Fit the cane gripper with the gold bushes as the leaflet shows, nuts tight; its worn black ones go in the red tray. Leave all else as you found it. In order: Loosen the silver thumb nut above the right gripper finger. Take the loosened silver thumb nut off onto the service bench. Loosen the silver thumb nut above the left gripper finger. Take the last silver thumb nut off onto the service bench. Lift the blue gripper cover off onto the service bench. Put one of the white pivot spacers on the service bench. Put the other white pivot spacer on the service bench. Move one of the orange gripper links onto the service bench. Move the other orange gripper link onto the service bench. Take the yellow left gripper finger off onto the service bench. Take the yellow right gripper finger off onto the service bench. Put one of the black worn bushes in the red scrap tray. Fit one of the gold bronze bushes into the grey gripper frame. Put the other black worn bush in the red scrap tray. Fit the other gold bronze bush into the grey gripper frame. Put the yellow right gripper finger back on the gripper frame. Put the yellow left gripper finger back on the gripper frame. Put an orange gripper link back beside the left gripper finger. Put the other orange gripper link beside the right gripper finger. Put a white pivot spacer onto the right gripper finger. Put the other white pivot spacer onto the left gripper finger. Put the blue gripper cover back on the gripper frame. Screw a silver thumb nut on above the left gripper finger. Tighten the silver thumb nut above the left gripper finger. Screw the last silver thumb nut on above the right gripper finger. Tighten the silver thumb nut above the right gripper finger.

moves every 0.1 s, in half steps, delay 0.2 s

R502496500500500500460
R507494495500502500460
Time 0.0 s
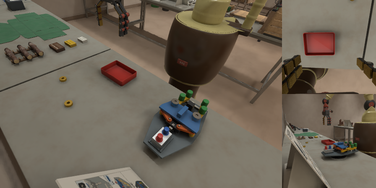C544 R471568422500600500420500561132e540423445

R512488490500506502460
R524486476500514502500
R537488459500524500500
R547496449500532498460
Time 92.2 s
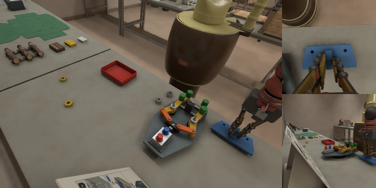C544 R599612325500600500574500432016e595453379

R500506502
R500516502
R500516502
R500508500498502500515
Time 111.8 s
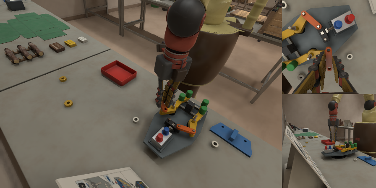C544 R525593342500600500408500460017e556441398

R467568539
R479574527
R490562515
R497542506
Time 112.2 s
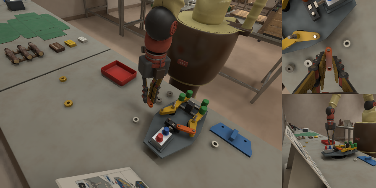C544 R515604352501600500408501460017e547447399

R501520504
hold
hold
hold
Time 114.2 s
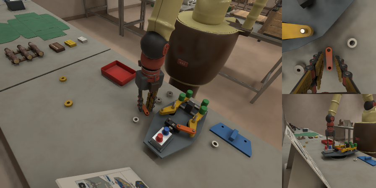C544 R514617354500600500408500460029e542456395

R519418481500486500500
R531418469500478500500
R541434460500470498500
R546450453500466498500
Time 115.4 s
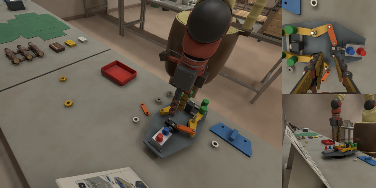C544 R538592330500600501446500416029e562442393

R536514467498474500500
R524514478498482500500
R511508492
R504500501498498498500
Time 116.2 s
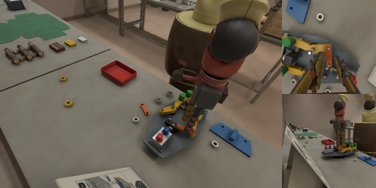C544 R547596320500600500467500406029e567447386

R500512502
R500524502
R499522504
R500508500
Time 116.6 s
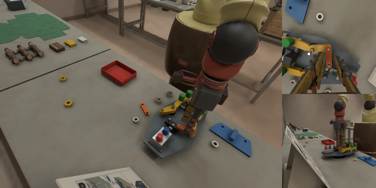C544 R547598320500600500467500406029e567448385

R500500502
hold
hold
R500496502500500500479
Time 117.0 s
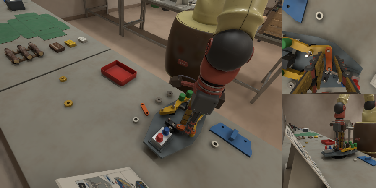C544 R547601320500600500467500406029e567450384

hold
hold
hold
hold
hold
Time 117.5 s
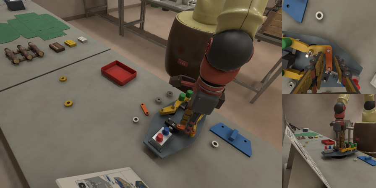C544 R547601320500600500467500406027e567450383

hold
hold
hold
hold
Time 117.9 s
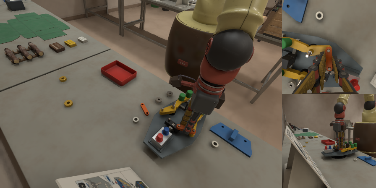C544 R547601320500600500467500406017e567450383

R500474502
R498456500
R496458487
R495478471
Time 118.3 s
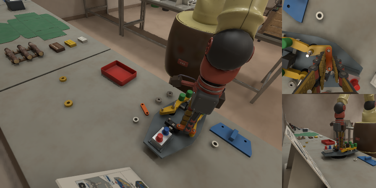C544 R547600320500600500467500406017e567449384

R491506444
R486526425
R485542420
R485546420
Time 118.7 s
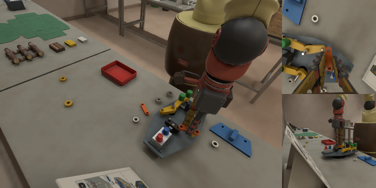C544 R546595313500600500467500406017e567450382

R486552427
R487554433
R492548452
R495536471
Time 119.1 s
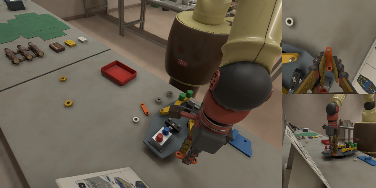C544 R543606295500600502467502406017e564467370

R498516489
hold
hold
hold
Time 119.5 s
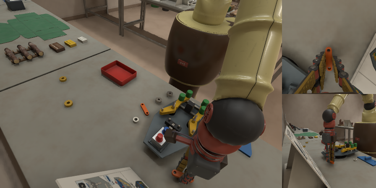C544 R541615287500600501467501406017e563478365

R500510502
R500520502
R501518504
R500506502498500500514
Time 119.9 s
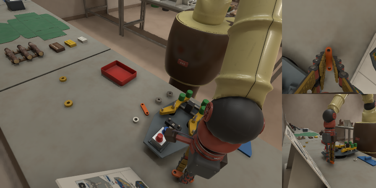C544 R541615287500600500467500406017e563478365

R500500502498500500512
hold
hold
hold
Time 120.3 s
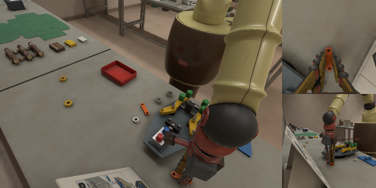C544 R541618287500600500467500406017e563480364

hold
hold
hold
hold
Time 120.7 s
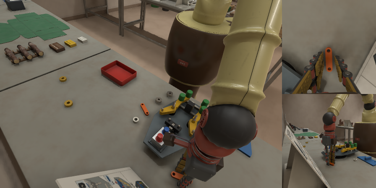C544 R541619287500600500467500406029e563480364

hold
R501484504
R501470504500502500509
R502452511500510500500
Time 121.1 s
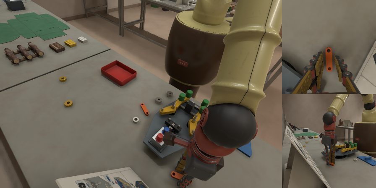C544 R541618287500600500467500406029e563480364

R505446519500518500500
R508448524500528500500
R509456530500534500500
R511464530500536498500
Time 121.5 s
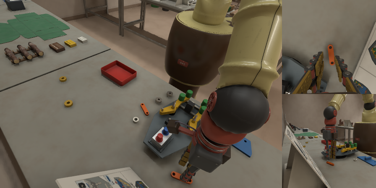C544 R542609289500600499458499409029e564473367

R511470530502536498500
R509474532502536500500
R509474530500536500500
R511476532500536500500
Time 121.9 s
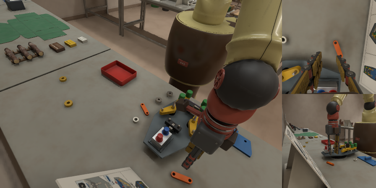C544 R545602296500600500435500424038e565464372

R511478532502536498500
R511480532500536498500
R509480530500536500500
R509480532502536500500
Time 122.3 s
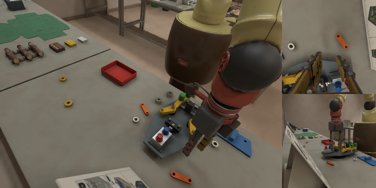C544 R547598302500600500417500445038e567457376

R511482532502536500500
R511484532500536498500
R511484532500536498500
R509482530500536500500
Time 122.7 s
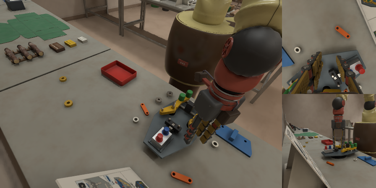C544 R549595309500600500405500469038e568452380

R509486532500536500500
R511486532500536500500
R509486530500536500500
R511488530502536498500
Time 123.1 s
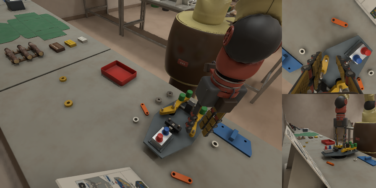C544 R551592315500600499400500497038e570447384

R511490532502534498500
R509492532500534500500
R508492528500532500500
R507498521500522500500
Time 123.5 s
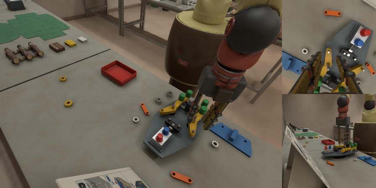C544 R553590321500600500403500523038e571443388

R504500513500514500500
hold
hold
hold
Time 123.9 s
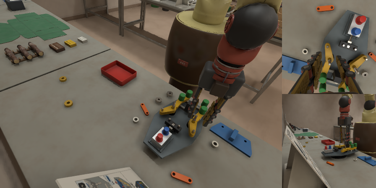C544 R555591325500600500408500538038e572441390

hold
R499512504
R499528504
R499538504
R500536502
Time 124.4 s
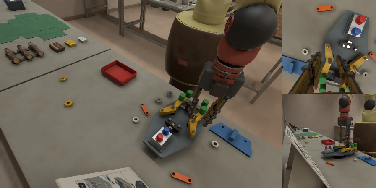C544 R555592325500600500407500538038e572442390

R501538504
R501534504
R499524504
R500510502
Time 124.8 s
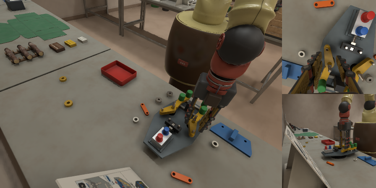C544 R555601325500600500407500538038e571447386

R500500502
hold
R499496504500500500475
hold
